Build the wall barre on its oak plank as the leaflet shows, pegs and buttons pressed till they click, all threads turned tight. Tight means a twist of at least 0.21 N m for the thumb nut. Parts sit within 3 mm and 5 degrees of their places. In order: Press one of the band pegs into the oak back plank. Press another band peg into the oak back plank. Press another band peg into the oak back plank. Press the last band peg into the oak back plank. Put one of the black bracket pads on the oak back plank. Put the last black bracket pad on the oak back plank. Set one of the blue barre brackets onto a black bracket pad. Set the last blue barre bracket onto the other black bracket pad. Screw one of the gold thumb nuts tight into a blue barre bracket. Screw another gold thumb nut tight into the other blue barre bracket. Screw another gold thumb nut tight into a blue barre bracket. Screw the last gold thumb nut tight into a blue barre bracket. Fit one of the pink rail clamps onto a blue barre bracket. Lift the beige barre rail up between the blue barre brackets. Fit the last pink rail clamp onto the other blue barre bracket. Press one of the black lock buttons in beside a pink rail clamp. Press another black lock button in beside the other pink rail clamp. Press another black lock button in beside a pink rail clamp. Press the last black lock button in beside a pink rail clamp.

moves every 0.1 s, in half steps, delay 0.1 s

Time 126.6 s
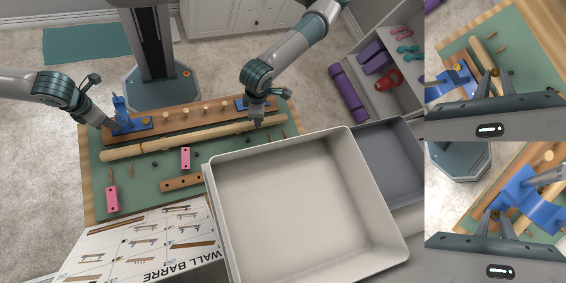C572 R429682319517598504559493419027e334611331 L562672330535594497491500400027e597596392

R500500503518608505500 L444514604501452501500
R501500501511564503500 L452522600501456501500
L462528591501460501500
L471530580501466501500
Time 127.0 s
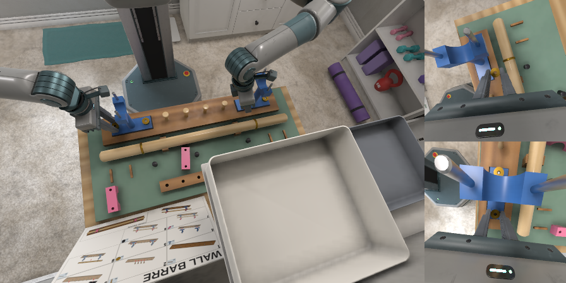C572 R429682319517598504517501401027e334612331 L554675345534594505515500401027e598599393

L483524555
L491512531500488500500
hold
L497500506
